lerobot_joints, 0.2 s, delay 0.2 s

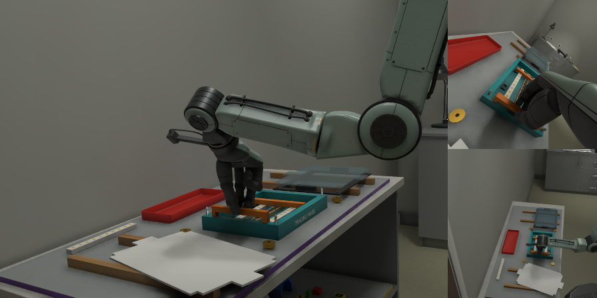R joints 9 9 95 -39 -108 90, 491 -190 79, -2 -2 -100, -34 -94 2, 9, tips 19 41 148, 30 69 150, 8 69 150, -14 52 67. Torso joints 722. Base. Camera 270 879 370, 22 -96 -15, -97 -22 -6
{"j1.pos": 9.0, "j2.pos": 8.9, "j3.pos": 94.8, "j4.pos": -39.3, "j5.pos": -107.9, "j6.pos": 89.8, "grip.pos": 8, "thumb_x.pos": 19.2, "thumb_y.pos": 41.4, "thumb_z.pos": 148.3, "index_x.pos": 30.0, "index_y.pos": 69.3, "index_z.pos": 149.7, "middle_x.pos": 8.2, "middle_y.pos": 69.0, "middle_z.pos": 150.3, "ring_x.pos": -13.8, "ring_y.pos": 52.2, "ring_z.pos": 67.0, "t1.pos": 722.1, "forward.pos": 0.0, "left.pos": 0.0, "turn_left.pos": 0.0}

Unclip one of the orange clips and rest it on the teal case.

{"j1.pos": 8.9, "j2.pos": 8.9, "j3.pos": 94.7, "j4.pos": -39.4, "j5.pos": -107.9, "j6.pos": 89.9, "grip.pos": 10, "thumb_x.pos": 19.2, "thumb_y.pos": 40.6, "thumb_z.pos": 148.1, "index_x.pos": 30.1, "index_y.pos": 71.4, "index_z.pos": 149.9, "middle_x.pos": 8.0, "middle_y.pos": 71.1, "middle_z.pos": 150.5, "ring_x.pos": -13.8, "ring_y.pos": 52.3, "ring_z.pos": 67.0, "t1.pos": 722.0, "forward.pos": 0.2, "left.pos": 0.0, "turn_left.pos": 0.0}
